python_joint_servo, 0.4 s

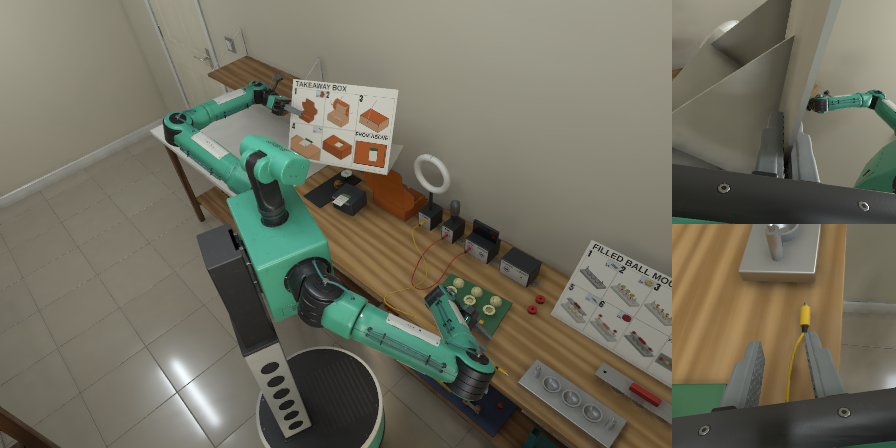R joints 70 51 -108 114 23 -99 -47, 534 -372 907, 43 -64 -63, -83 -56 -1, 35. L joints 55 127 -64 101 6 78 -63, 335 573 1347, 54 -81 -24, -64 -58 51, 3. Torso joints 739. Base. Camera -69 -954 2247, 21 69 -69, 91 -40 -12
right.servo_j([1.213, 0.892, -1.885, 1.989, 0.409, -1.732, -0.821])
right.gripper.move(0.035)
left.servo_j([0.967, 2.221, -1.125, 1.763, 0.112, 1.354, -1.095])
left.gripper.move(0.003)
torso.move(0.739)
base.move(0.000, 0.000, 0.000)

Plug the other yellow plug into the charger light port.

right.servo_j([1.174, 0.914, -1.880, 1.932, 0.414, -1.709, -0.782])
left.servo_j([0.975, 2.218, -1.134, 1.763, 0.122, 1.355, -1.101])
left.gripper.move(0.000)
